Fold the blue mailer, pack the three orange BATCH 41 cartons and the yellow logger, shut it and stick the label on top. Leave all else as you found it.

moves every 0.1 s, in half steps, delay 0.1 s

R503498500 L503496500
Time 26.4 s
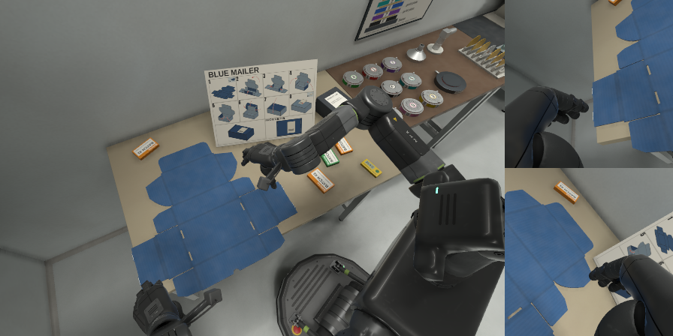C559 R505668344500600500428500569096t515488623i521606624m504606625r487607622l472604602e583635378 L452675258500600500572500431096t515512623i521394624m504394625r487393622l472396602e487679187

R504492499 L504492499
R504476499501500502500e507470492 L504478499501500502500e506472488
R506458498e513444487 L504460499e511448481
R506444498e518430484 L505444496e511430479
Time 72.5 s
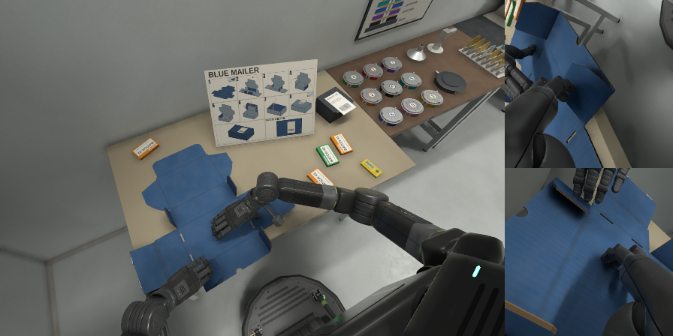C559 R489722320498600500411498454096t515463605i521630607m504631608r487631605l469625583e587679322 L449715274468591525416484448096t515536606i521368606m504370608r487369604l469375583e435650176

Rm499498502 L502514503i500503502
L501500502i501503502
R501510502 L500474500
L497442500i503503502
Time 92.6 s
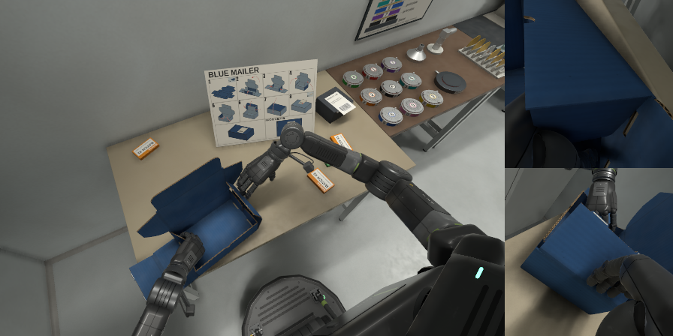C559 R505696345484599497423486438094t515485622i521595625m504594625r488595621l472599605e598664335 L447717303457572554422500437000t510458622i518444625m504448625r488452621l473451608e432658192

R473490478497504532500t500510501i500488500m500488500r500488500l500492503
R472494477496506534500t500510500i500488500m500488500r500488500l501490503
R473500475496508534500t500511500i500494500m500495500r500494500l500488502
R473504475496508534500t500513500i500495500m500495500r500495500l500491500
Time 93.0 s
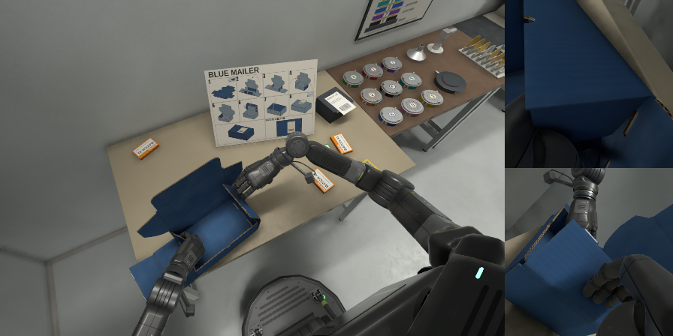C559 R499694340463593497426468441064t515499624i521578625m504578625r488579622l473588609e602671330 L447717303457572554422500437000t510458622i518444625m504448625r488452621l473451608e432658192

R476512478497508532500t500513500m500497500r500496500l499493499
R478516482498508530500t500512500m500497500r500497500l500494499
R483520485501508524500t500501500i500501500m500499500
R487520487508510517500t500508500i500497500m500497500
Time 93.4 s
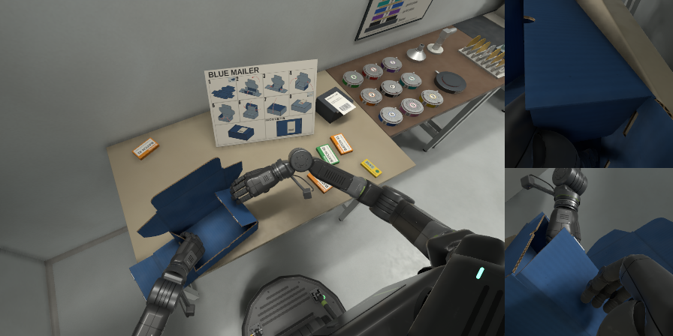C559 R493695335442582498432451445043t515514624i521570625m504573625r488573622l472577609e604680322 L447717303457572554422500437000t510458622i518444625m504448625r488452621l473451608e432658192

R489520489515510506500t501518497i500492499m500494499l500499500
R490518490522510498500t502526494i500489498m500493498e512500499
R494520495528508491500t500499500i500506501m500502500e511494507
R496518495529508488500t500492502i500510501m500505501e508494507
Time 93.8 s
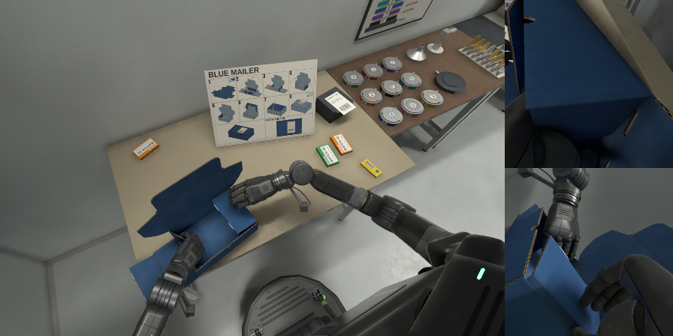C559 R490697333437577510432451445023t515528623i521565624m504567624r488573622l473575609e607684318 L447717303457572554422500437000t510458622i518444625m504448625r488452621l473451608e432658192

R495516496518504491500t500489503i501511502
R496510501508502497500t500495501i501507501
Rt500499500
Rt500501500i501500500
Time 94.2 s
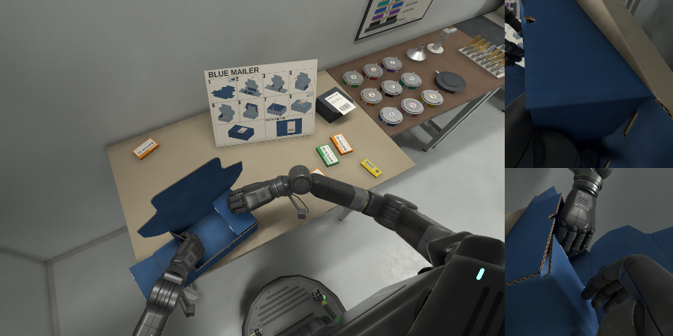C559 R490699332441578522428462442039t515520625i521575626m504572625r488573622l473575609e608683319 L447717303457572554422501437000t510458622i518444625m504448625r488452621l473451608e432658192

R501502504t500502500i501499500
R500508503508500494500t500499500i501500500m500502500r500502500l500502500 L502524496
R498516501521502488500i500499500 L499524493
R499524498530504487500 L498526491
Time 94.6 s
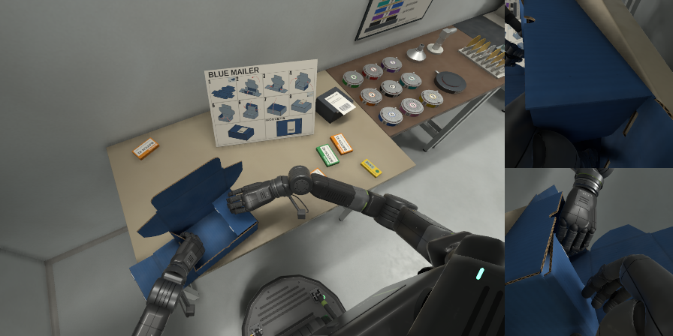C559 R490700332442578524427464441040t515521625i521577626m504573625r488573622l473575609e608683319 L447717303457572554422501437000t510458622i518444625m504448625r488452621l473451608e432658192

R499526498533504484500i500498500 L496526488
R499530498534504481500 L493526485
R499530498534502481500i500498499 L493526485
R499532498530500479500i500497499 L491526485
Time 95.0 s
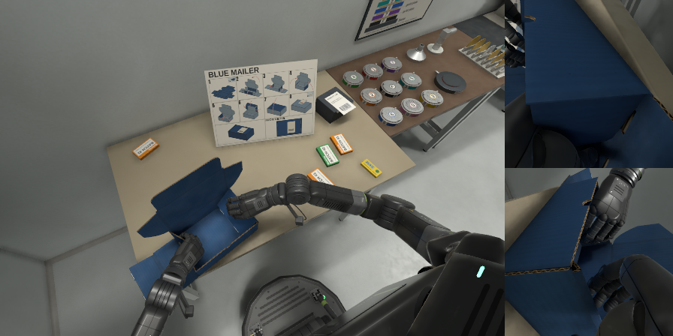C559 R490705332451576543423486438041t515519625i521576626m504574625r488575622l473577609e606684318 L447717303457572554422501438000t510457622i518443626m504447626r487451622l473451608e432656191

R497530500526500478500 L491526485
R496526501523500474500i501498500 L491526485
R497522500522500473500
R497516500516500478500
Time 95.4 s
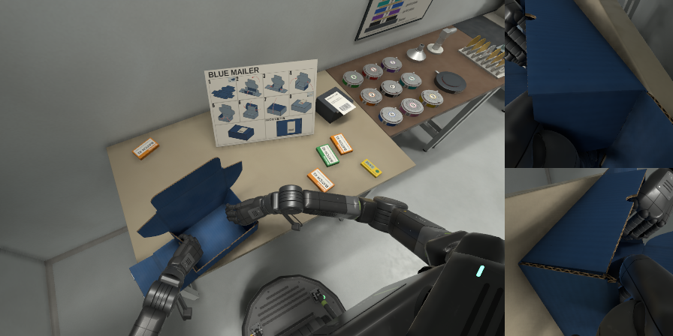C559 R491711333463572558423510437040t515519625i521575625m504574625r488575622l473577609e601684318 L446717301458573554422500438000t510457622i518444625m504447626r487449622l472450609e431654191

hold
hold
hold
R502506503i500501500m500495500r500495500l500495500 L495526491500498500500
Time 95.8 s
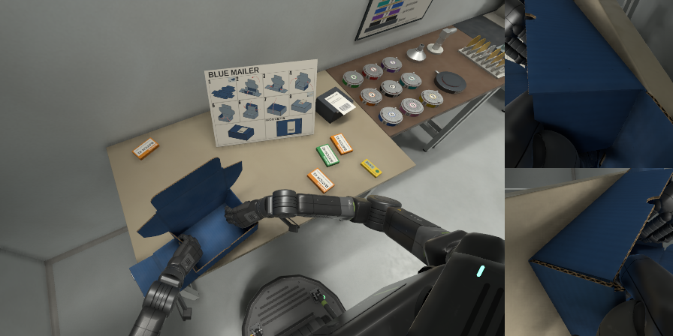C559 R491712333469571563424522438041t515519624i521575625m504574625r488575622l473577609e597684318 L446717301458573554422500438000t510457622i518444625m504447626r487449622l472450609e431654191

R504506505
R505504506r500495500l500495500
R505504506i500501500r500495500l500495500
R505502506502502499500t501513498i500494500m500497499r500499500l500499500
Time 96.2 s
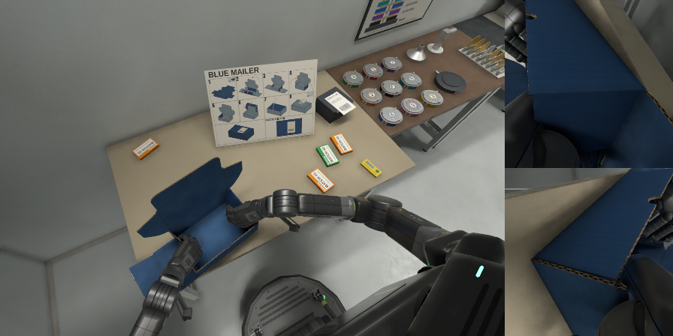C559 R491712333469571563424522438040t515519624i521577625m504571625r488570622l472571609e598684318 L446717301458573553422501437000t510457622i518444625m504447626r487449622l472449609e431655191

R505500506t502526493i500487498m501493498
R505500506502500499500t503533489i500481497m501490497r500501500
R505498509500500497500t502522491i500483496
R505496506500500497500t502519493i499481496m500488497r500496500l500496500
